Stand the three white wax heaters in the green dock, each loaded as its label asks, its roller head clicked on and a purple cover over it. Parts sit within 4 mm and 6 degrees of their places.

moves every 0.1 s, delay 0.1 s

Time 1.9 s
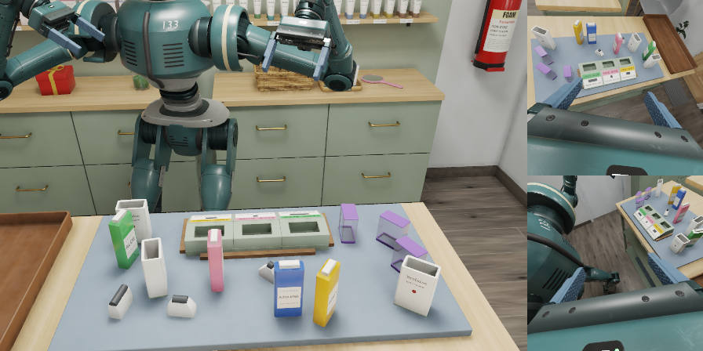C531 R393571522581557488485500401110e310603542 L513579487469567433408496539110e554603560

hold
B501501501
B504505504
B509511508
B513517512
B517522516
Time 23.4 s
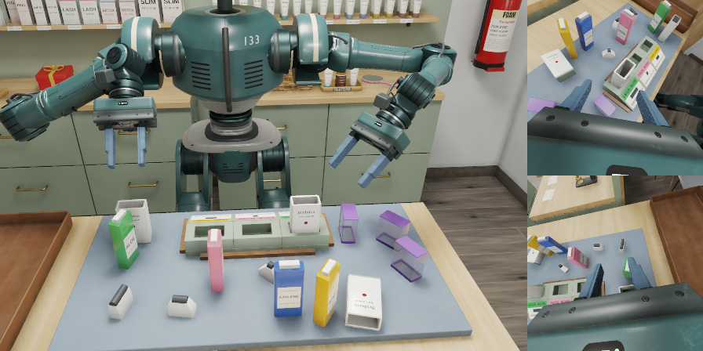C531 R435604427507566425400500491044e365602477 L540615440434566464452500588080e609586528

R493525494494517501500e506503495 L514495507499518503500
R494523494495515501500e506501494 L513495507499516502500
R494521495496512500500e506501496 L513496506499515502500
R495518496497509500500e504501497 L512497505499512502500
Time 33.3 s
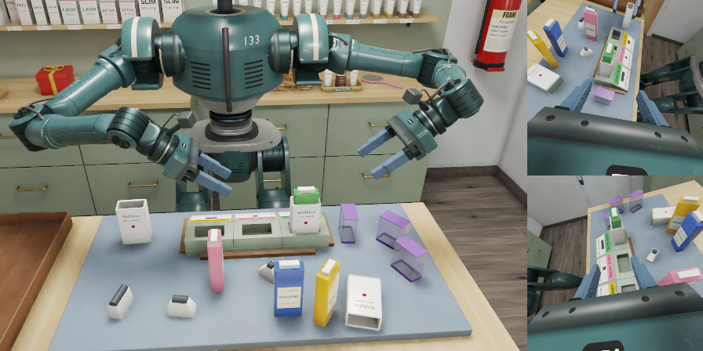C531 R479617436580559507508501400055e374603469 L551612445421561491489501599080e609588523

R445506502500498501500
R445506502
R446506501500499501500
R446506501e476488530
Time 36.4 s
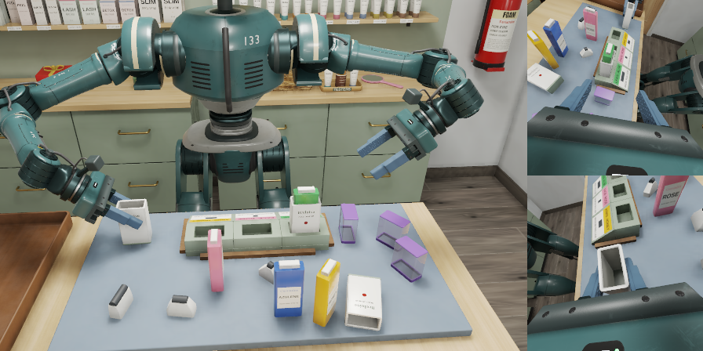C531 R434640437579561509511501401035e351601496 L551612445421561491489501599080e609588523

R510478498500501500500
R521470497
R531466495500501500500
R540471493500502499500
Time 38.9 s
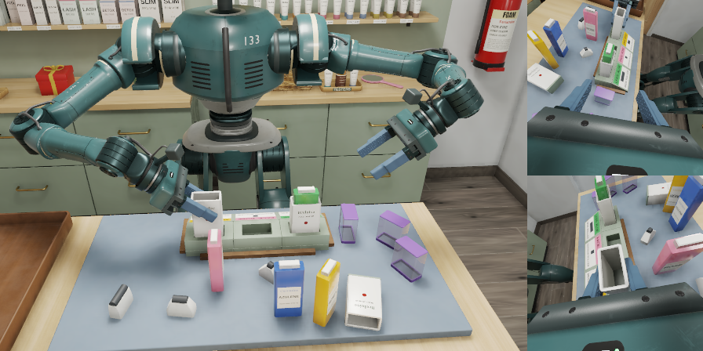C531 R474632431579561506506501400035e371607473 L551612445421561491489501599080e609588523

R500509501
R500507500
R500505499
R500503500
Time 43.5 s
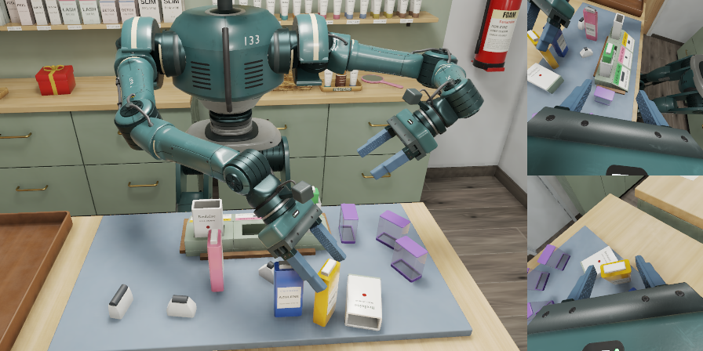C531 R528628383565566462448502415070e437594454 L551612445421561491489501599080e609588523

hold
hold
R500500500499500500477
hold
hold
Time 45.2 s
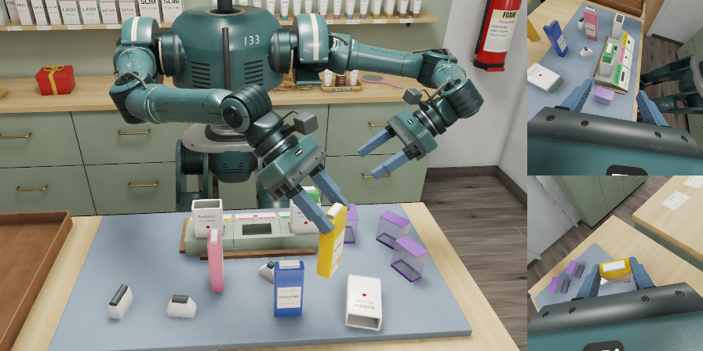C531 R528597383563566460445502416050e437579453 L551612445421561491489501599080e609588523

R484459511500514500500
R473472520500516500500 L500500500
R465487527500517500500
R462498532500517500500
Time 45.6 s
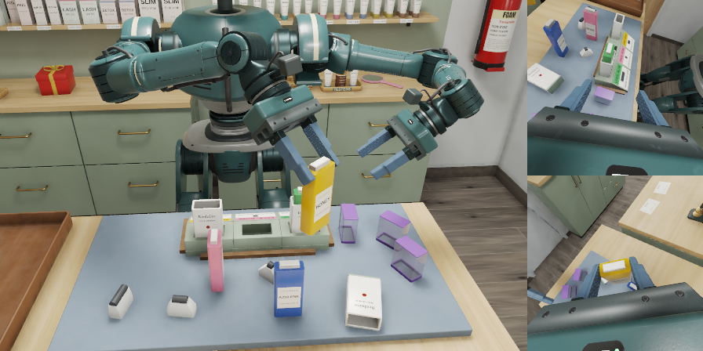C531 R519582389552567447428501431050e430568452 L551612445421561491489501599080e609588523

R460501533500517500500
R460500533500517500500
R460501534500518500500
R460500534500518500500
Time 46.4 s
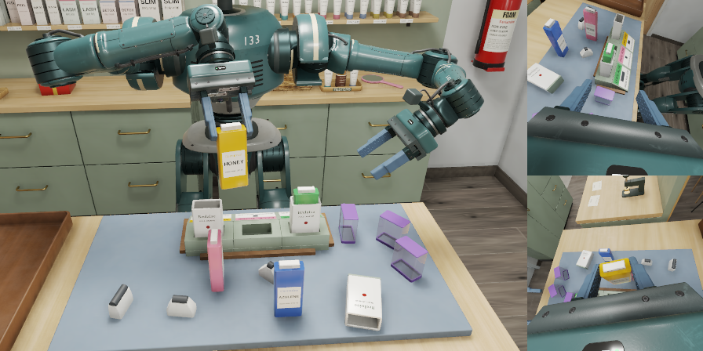C531 R483582419519566427403501476050e401562455 L551612445421561491489501599080e609588523

R466515530501514501500
R475525521501510501500
R488533510501505501500
R497533503
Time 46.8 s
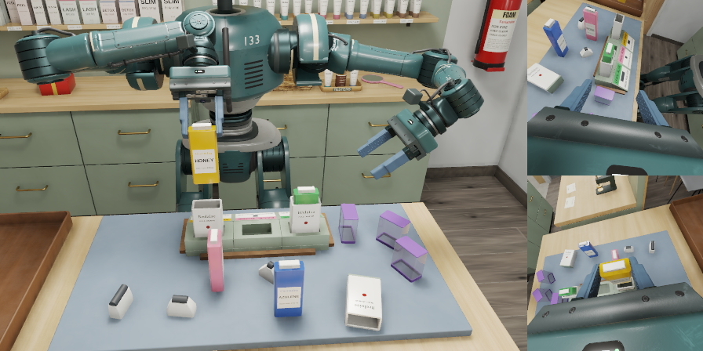C531 R470590429506566425400501493050e395561457 L551612445421561491489501599080e609588523

R500526501
R501514500
R500506500
hold
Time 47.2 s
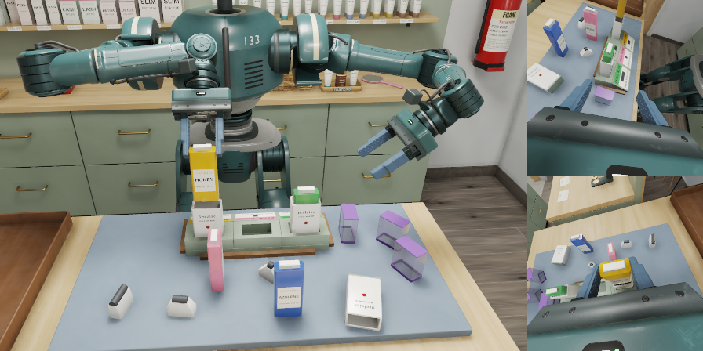C531 R470599430505567426400500494050e395567455 L551612445421561491489501599080e609588523

hold
hold
R500502500
R500504501499501499500
R500505501
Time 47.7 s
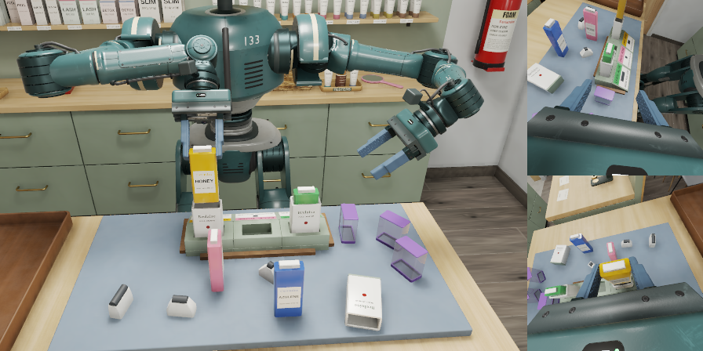C531 R470600430505567426400500494050e394567455 L551612445421561491489501599080e609588523

R500505500500500500500
R500506500
R500506500
R500507500
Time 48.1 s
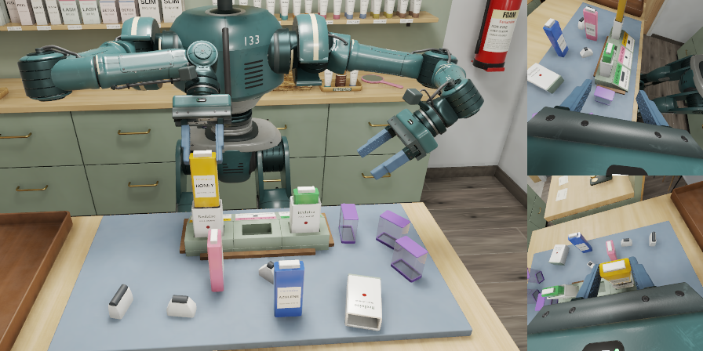C531 R470602430505566425400501495050e395569455 L551612445421561491489501599080e609588523

R500510500
R500514500
R500519500
R500522500
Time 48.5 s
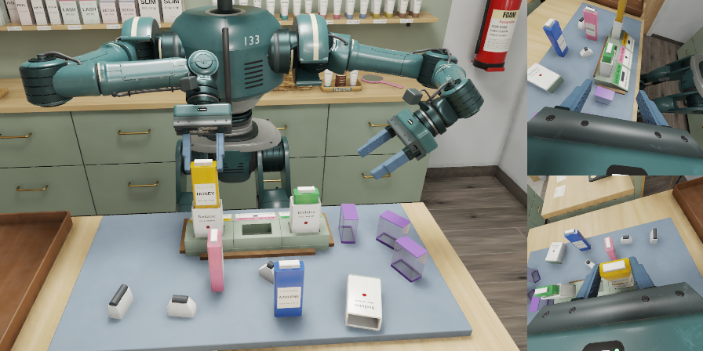C531 R470608430505566425400501495050e395571455 L551612445421561491489501599080e609588523

R500525501e501510499
R500525501
R500523501
R500518500
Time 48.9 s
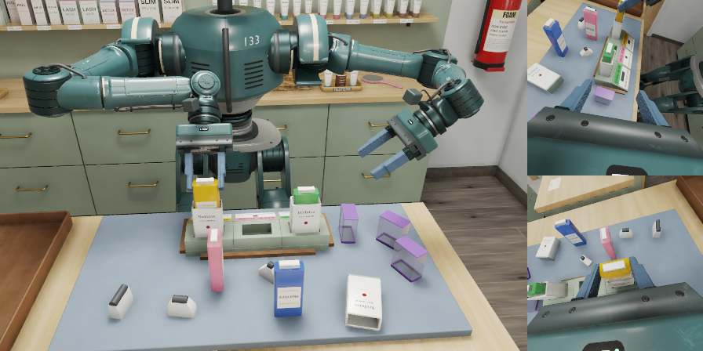C531 R470619430504567425400501495050e395576454 L551612445421561491489501599080e609588523

R500513500
R500510500
R500507500
R500503500
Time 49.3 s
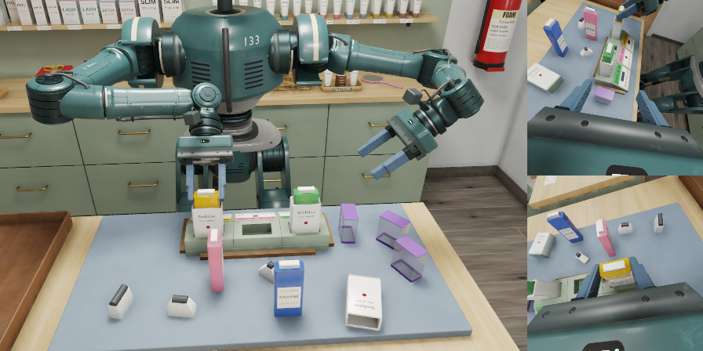C531 R470624430504566425400501495050e395580454 L551612445421561491489501599080e609588523

hold
hold
R500501500500500500520
hold
hold
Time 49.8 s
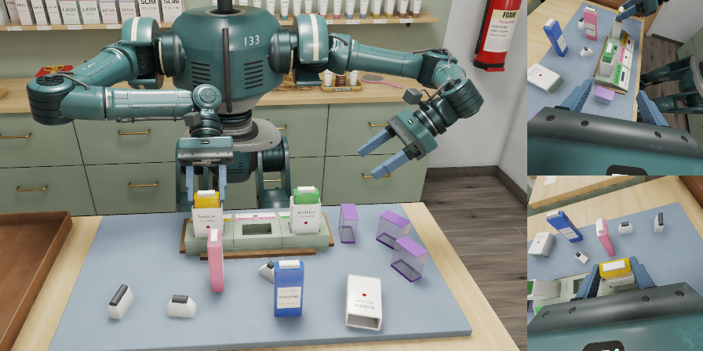C531 R470625430504566425400501495056e395581454 L551612445421561491489501599080e609588523

hold
hold
hold
R499493500
R499482500
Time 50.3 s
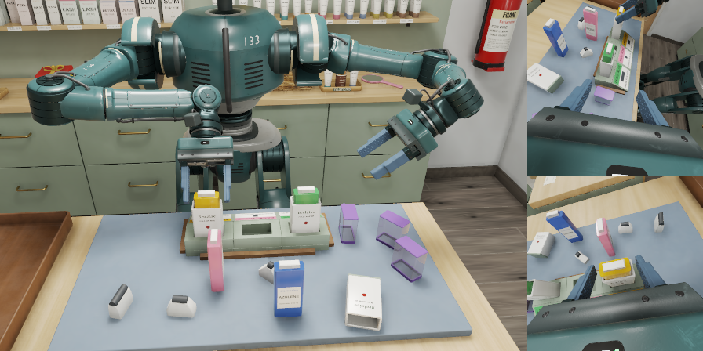C531 R470625430504566425400501495070e395581454 L551612445421561491489501599080e609588523

R495473494500501500500
R486469484500503500500
R475473473500505500500
R468485465500506500500e473490512
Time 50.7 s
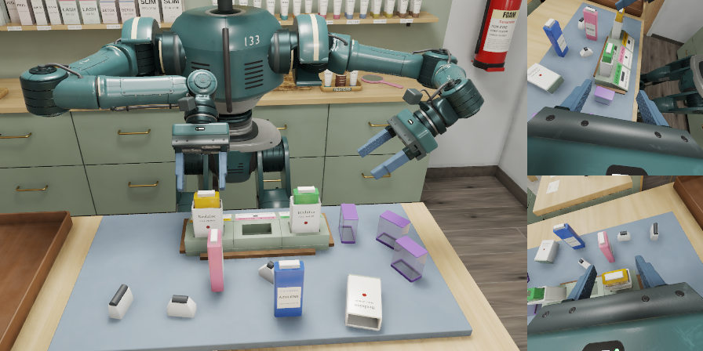C531 R467614426503566425400501497070e392576455 L551612445421561491489501599080e609588523

R464497462501506500500
R463505461500506500500
R465515463500507500500
R468524466500507500500
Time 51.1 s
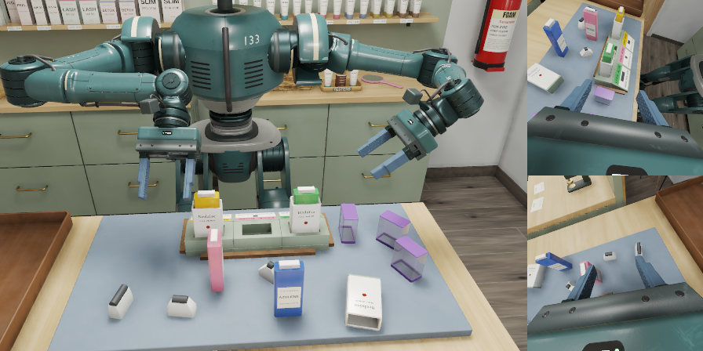C531 R452611410496567426400501506070e380574461 L551612445421561491489501599080e609588523

R473534471500506500500
R477541477500506500500
R482542482500506500500e499518501
R485539485499505500500e501514500
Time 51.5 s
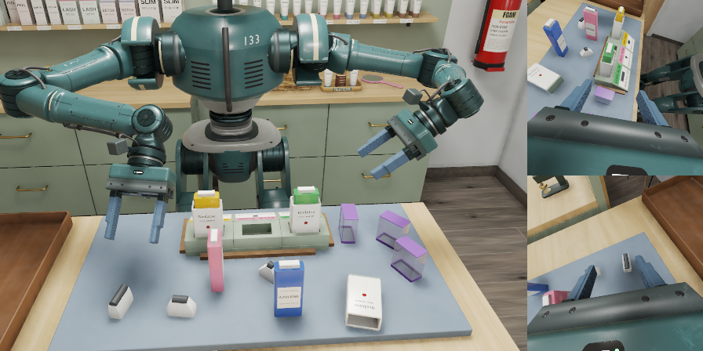C531 R440625397489567427401501516070e376582463 L551612445421561491489501599080e609588523

R489532489499503500500
R493524493500502500500
R497514496
hold
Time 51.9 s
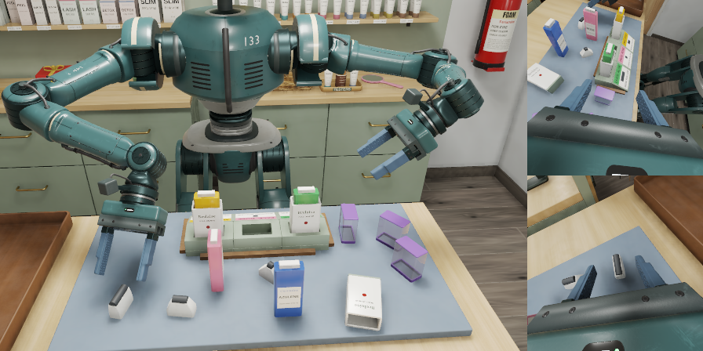C531 R435640392485567427402501522070e377588463 L551612445421561491489501599080e609588523

R500501500
hold
hold
R499506496500500500474
R498513491
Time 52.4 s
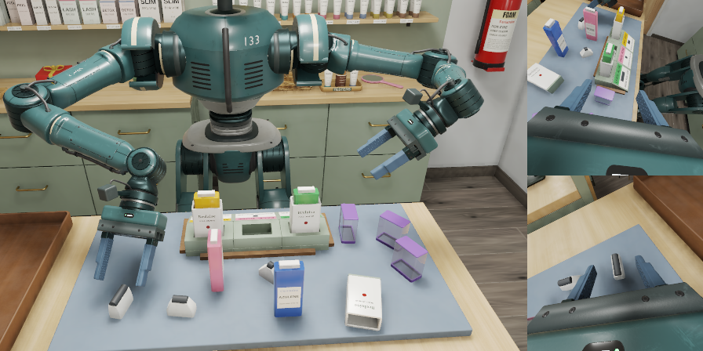C531 R435641391485567427402501522070e377588463 L551612445421561491489501599080e609588523

R498519490
R498520493
R499518497
R500513499
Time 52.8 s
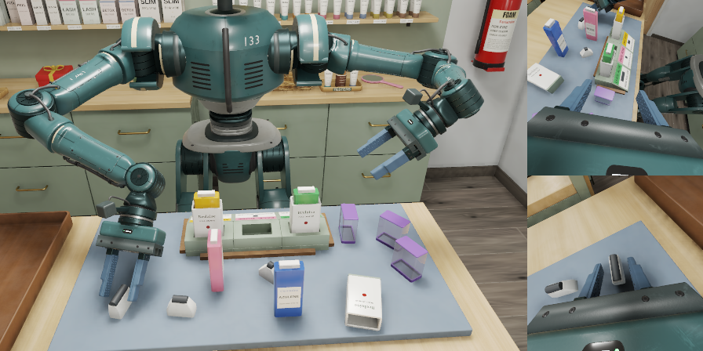C531 R434649387485567428402501522044e379592462 L551612445421561491489501599080e609588523

R500507500
hold
hold
R500500500500500500460
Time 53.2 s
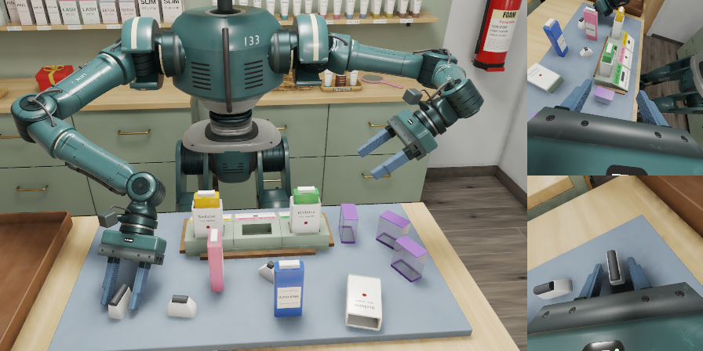C531 R434652387485567427402502522044e380594462 L551612445421561491489501599080e609588523

R500500500500500500460
R500500500500500500460
R500500500500500500467
hold
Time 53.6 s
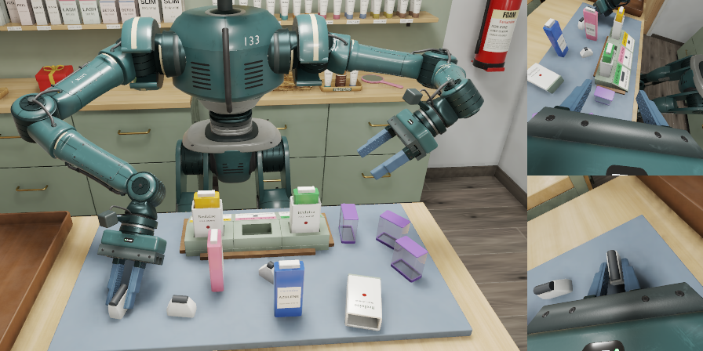C531 R434652387485567427402502522024e380594462 L551612445421561491489501599080e609588523

hold
R501498500500499500500
R505489502500497500500
R510478504500494500500
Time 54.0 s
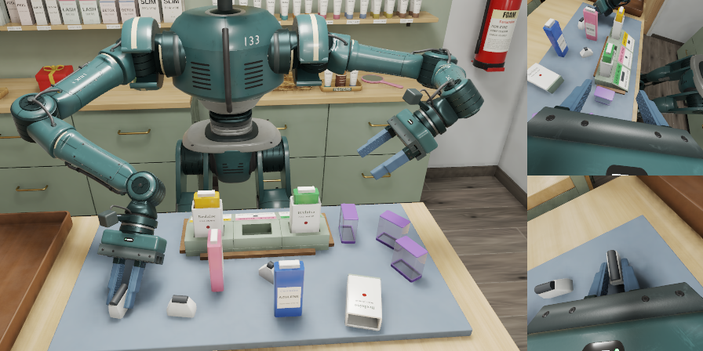C531 R434652387486567427402501521023e380594462 L551612445421561491489501599080e609588523

R517470507500489500500e493480501
R522466509500484500500e492478502
R524465510500482500500
R524466510501482500500
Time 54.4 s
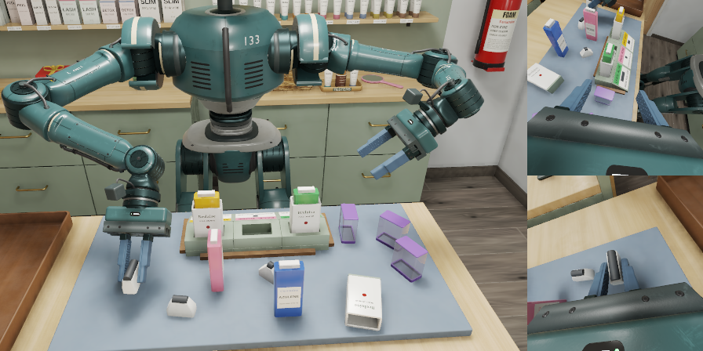C531 R442638391500567426400501502023e377587463 L551612445421561491489501599080e609588523

R523468510501482500500
R522470510500482500500
R523472510500482499500
R524475511500482500500
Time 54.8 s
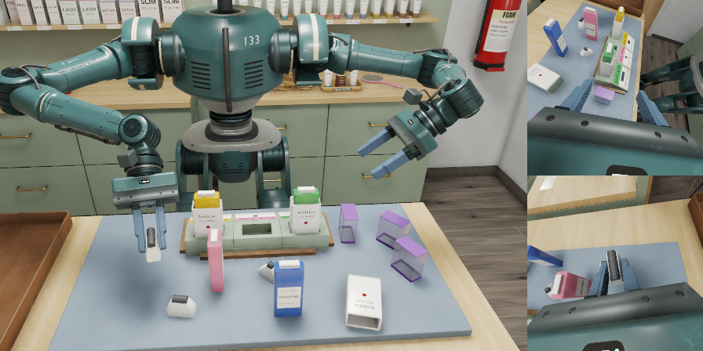C531 R452624395520567429403501474023e374580465 L551612445421561491489501599080e609588523

R527477512500482500500e501485500
R528480513500482500500
R528483514500482500500
R529485515500482500500
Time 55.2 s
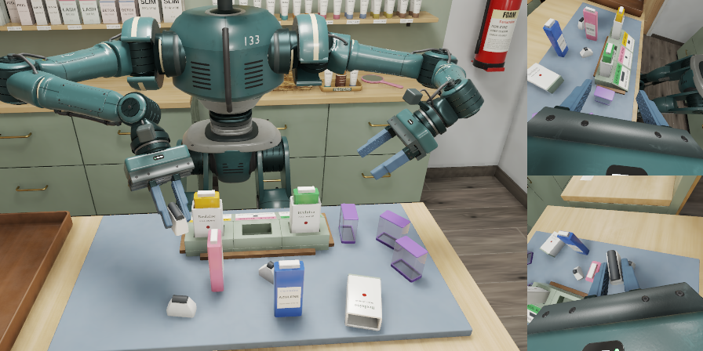C531 R464614401539567437414501449023e374574465 L551612445421561491489501599080e609588523

R530489516500482500500
R532492517500482499500
R532495517500482499500
R532497517500481500500e512495493
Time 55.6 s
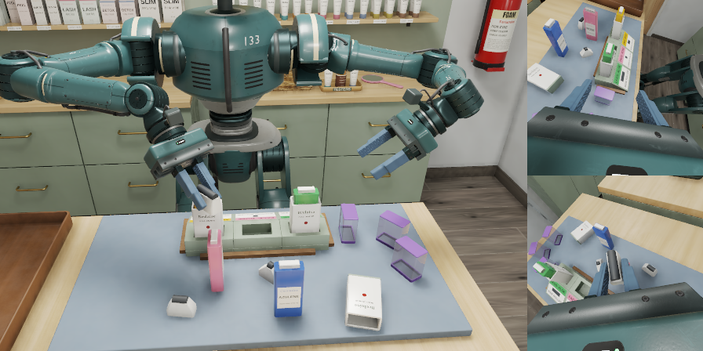C531 R478610409555566450432502427023e377572463 L551612445421561491489501599080e609588523

R532499518500481500500
R532500519500482500500
R533500519500482500500
R534500519500482500500
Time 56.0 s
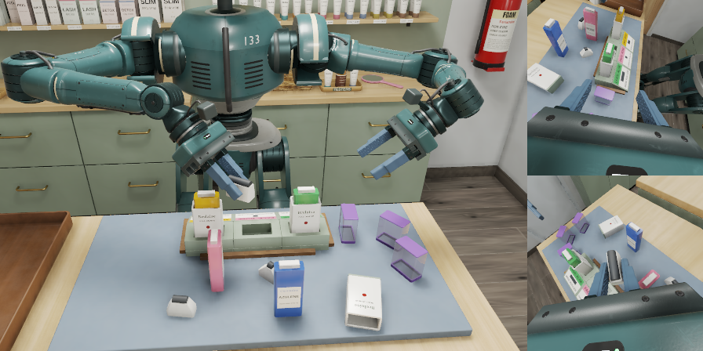C531 R492609417567567467455502411023e383571459 L551612445421561491489501599080e609588523

R534501520500482500500
R534500520500482500500
R536501521500482500500
R537501522500482500500
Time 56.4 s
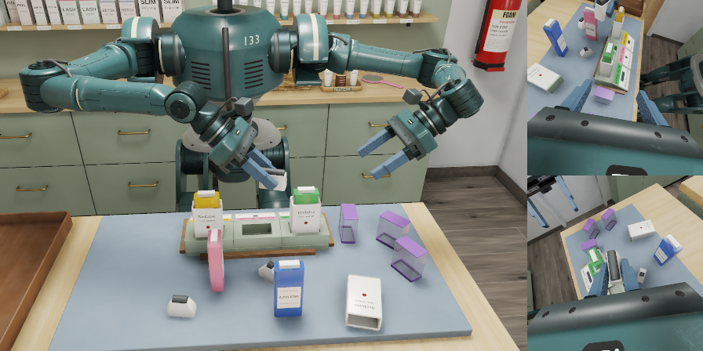C531 R507609426573567487481502402023e394574455 L551612445421561491489501599080e609588523

R535502521500484500500
R531504519500486500500
R519509511500491499500
R507513505500495499500
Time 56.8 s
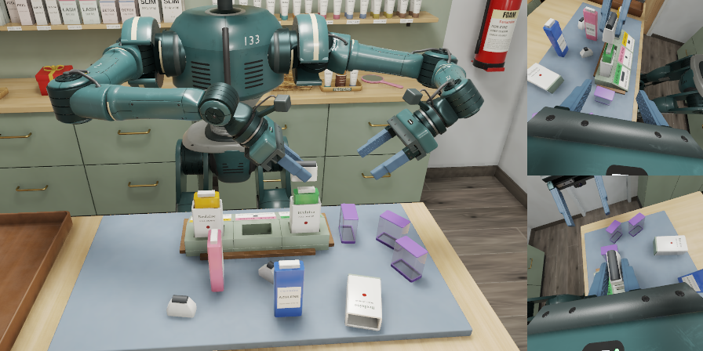C531 R521611434574567504504502400023e407579451 L551612445421561491489501599080e609588523

R501509501
hold
hold
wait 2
R500502500
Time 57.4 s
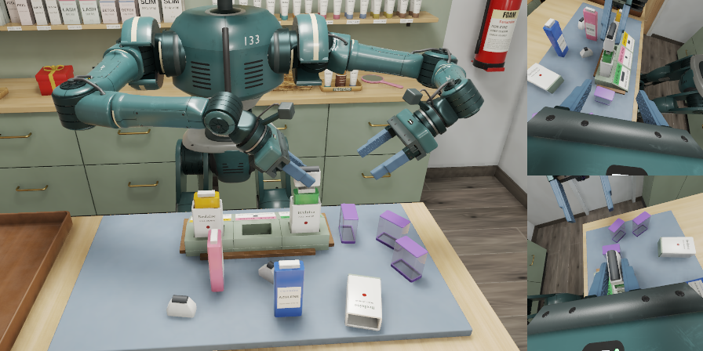C531 R522614435575566506507502400023e409582451 L551612445421561491489501599080e609588523

R499505500500500501500
R499506500
R500506500
R500506500
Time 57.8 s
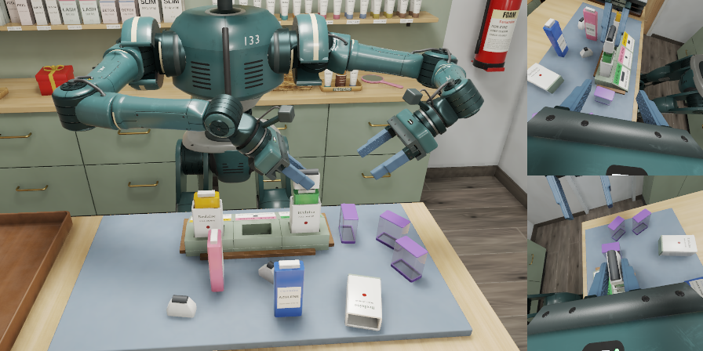C531 R522616435574567506507502400023e409582451 L551612445421561491489501599080e609588523

R500506500500499500500
R500506500500496500500
R500507500500494500500
R500507500500496501500
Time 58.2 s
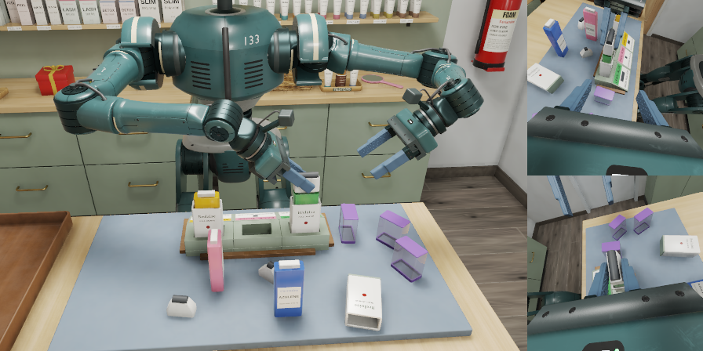C531 R522617435575566509510502401023e409584451 L551612445421561491489501599080e609588523

R500509500
R500510499500506502500
R500511499500511502500
R499511499500509502500
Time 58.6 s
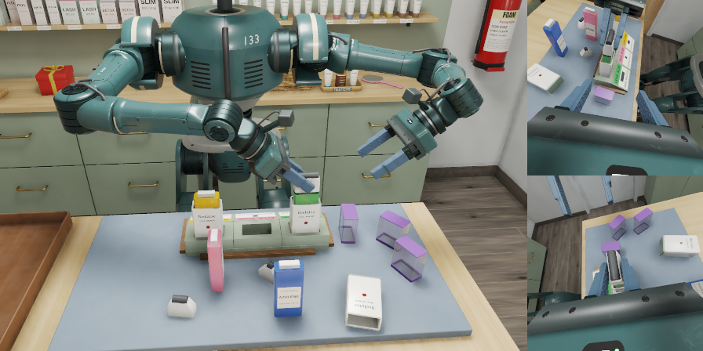C531 R522617435575566506506501400023e409584451 L550612445421561491489501599080e609588523

R499512500501503502500
R499515499501498503500
R499519500501495504500
R499523500501495505500
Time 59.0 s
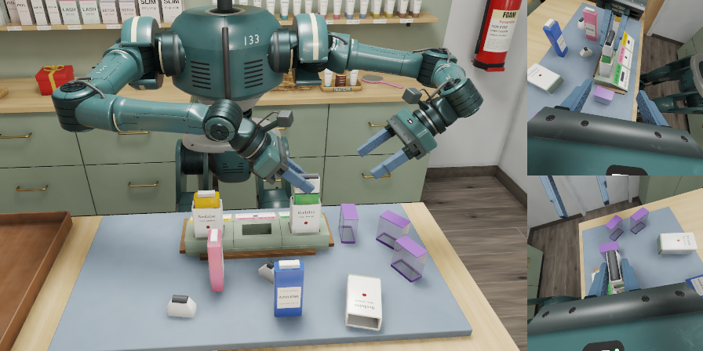C531 R522618435575566504504501400023e408583451 L550612445421561491489501599080e609588523

R499523500500498505500
R499527500500499506500
R499529500
R498530500
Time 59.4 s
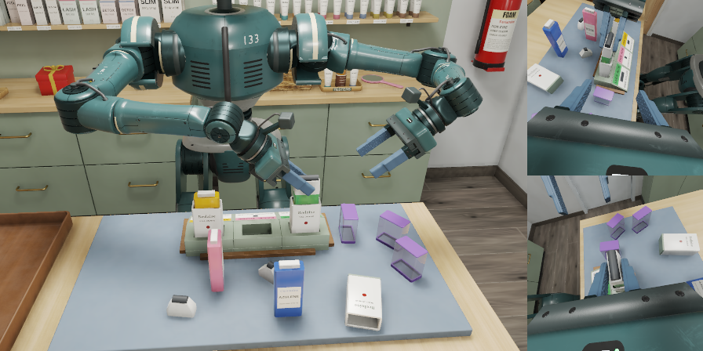C531 R522619435575566505507500400023e410585451 L550612446421561491489501599080e609588523

hold
hold
R499522500501500505500
R499515500502500504500
R499508500502500503500e501498500
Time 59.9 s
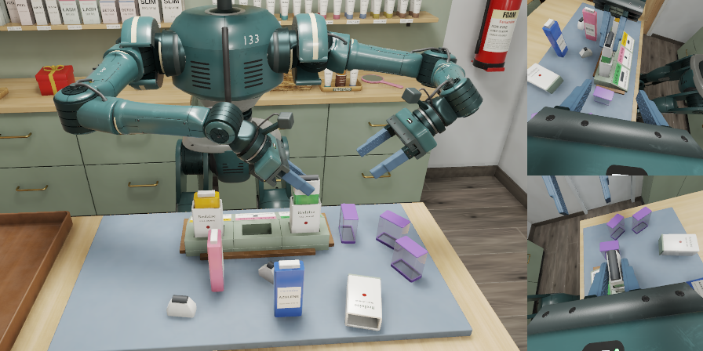C531 R522619435575566505507500400023e409585451 L550612445421561491489501599080e609588523

R499501500501500501500e499496500
R499495500e502494499
R499490500e502491499
R500487500
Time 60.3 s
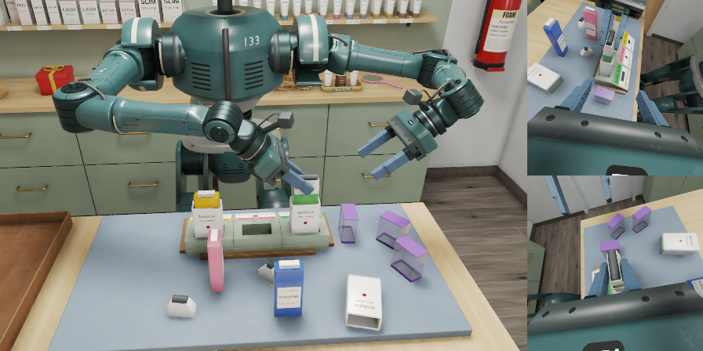C531 R522618435574567506507501400023e409584451 L551612445421561491489501599080e609589523

R500489500
R500494500
R500496500
hold
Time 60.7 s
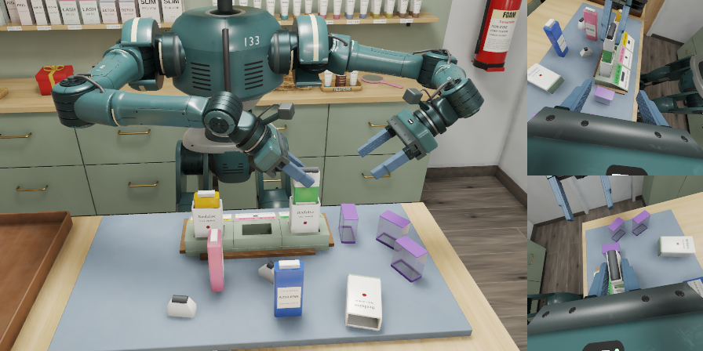C531 R522614435574567506507501400023e409581451 L551612445421561491489501599080e609589523

hold
hold
R500505500
R500511500500500499500
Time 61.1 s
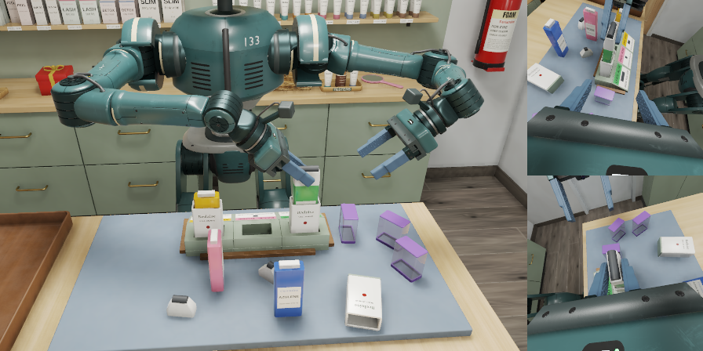C531 R522614435574567506507501400023e409581451 L551612445421561491489501599080e609589523

R500511500
R500509500
R500506500
R500503500
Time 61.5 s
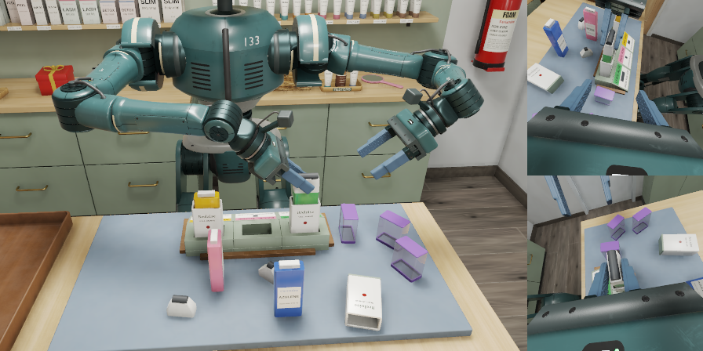C531 R522618435575566506507501400023e409583451 L551612445421561491489501599080e609589523

R500501500
hold
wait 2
R500500500500500500520 L504504493500498499497
L508508486500496498500
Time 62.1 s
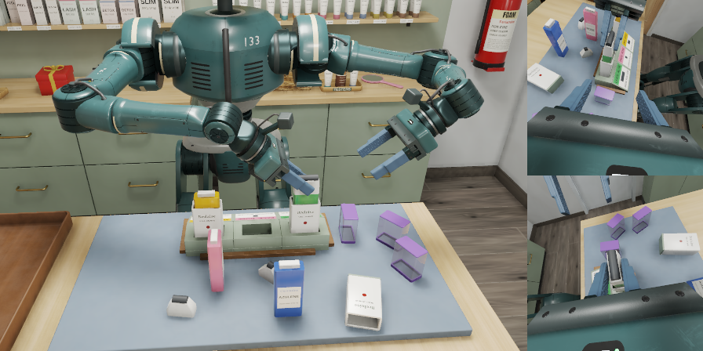C531 R522619435575566506507501400023e409584451 L551612445421561491489501599080e609589523

L512512479501494496500
L515515474501491495500
L517516471501489495500
R499498500 L518517471501488494500e496502487
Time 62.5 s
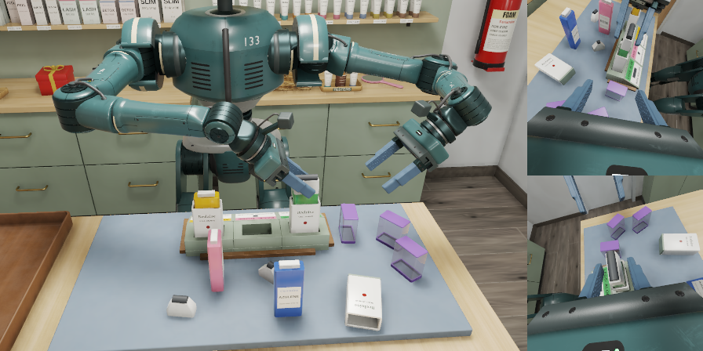C531 R522618435575566506507501400043e409584451 L556617436425565485480500598077e607591519

R500488500 L518517471502488493500
R498476499 L518517471502488494500
R489473493 L518518472502489494500
R477475486500501499500 L518517473502489494500
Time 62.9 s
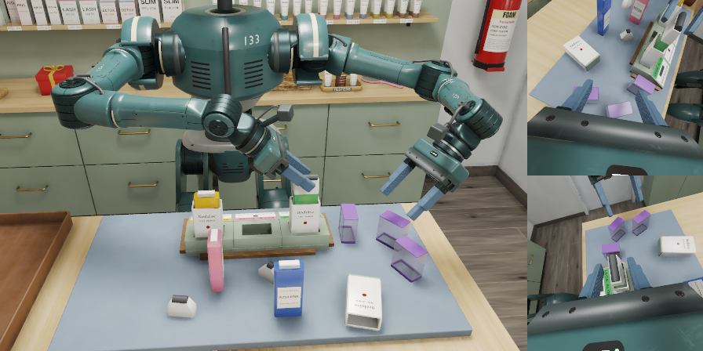C531 R522613435575566506507501400043e408581451 L564624423435571474463500593077e605593512

R465486478500503498500 L514515477502491496500
R457497474501503498500 L510514482501493497500
R454503473501502498500 L505513491501496498500
R453503472500503498500 L502511498500498498500
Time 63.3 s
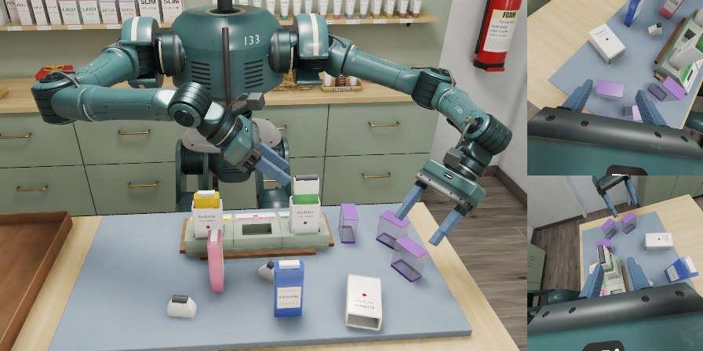C531 R507606426576564504504501400043e397580454 L570631413444576468451500587077e602595506

R453503472500503498500 L501507500500499499500
R454504472500503498500
R454504471500503498500
R453504472500503498500
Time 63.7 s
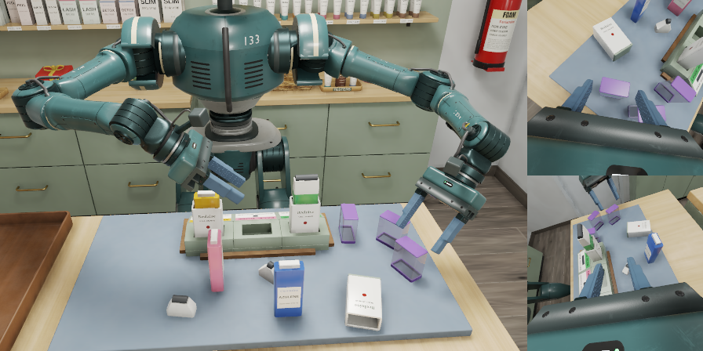C531 R487608413579562500499501400043e385585458 L571635412445577467449500586077e602596505

R454503473500503498500
R453504472500504498500
R453504471500504498500
R454504472500503499500
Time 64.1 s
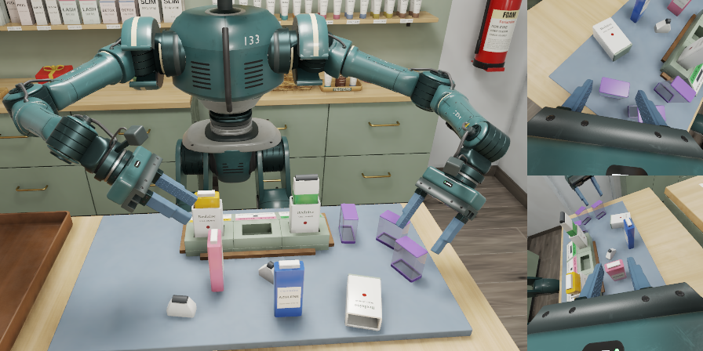C531 R466609401581559496494501400043e378588463 L571635412445577467449500586077e602596505

R457503475500502499500
R463502478500502499500
R472502483
R481501488500501500500
